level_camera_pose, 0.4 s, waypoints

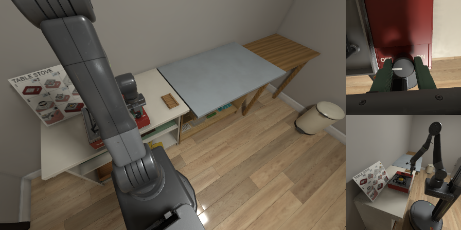R -196 617 453, -1 100 1, 86 0 50, 33. Base. Camera 732, 0 81 59, 100 0 0
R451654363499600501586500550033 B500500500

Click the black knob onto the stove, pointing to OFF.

R451659363500600501586500550000
